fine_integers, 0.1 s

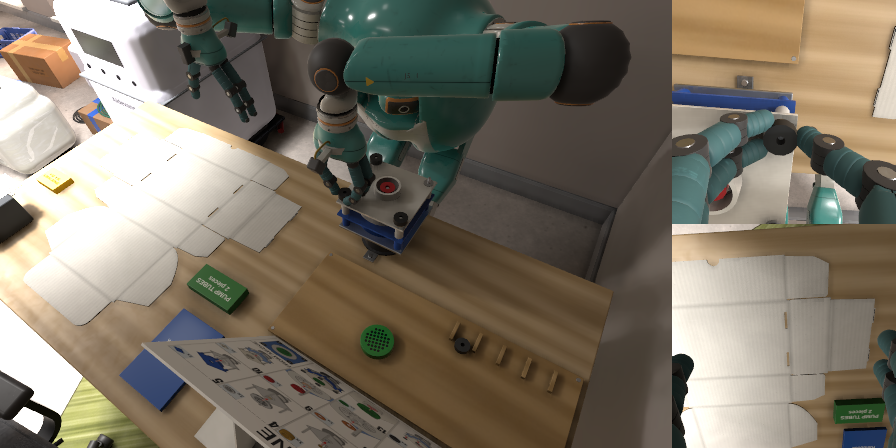R 438 -220 957, 0 0 -100, 0 100 0, 126, tips 0 -75 146, 12 74 147, -12 74 147. L 472 92 891, 0 0 -100, 3 -100 0, 17, tips 0 17 146, 12 -15 148, -12 -19 147. Base. Camera 882 392 1406, -51 -40 -77, -55 83 -7
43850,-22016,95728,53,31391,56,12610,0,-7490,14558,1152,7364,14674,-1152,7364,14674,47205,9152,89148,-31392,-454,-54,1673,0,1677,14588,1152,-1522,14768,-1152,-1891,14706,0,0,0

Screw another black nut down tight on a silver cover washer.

43856,-22025,95731,54,31391,58,12610,0,-7487,14559,1151,7360,14675,-1152,7360,14675,47161,9132,89143,-31366,1396,-55,0,0,482,13982,1152,-477,14260,-1151,-632,14255,1,-1,0
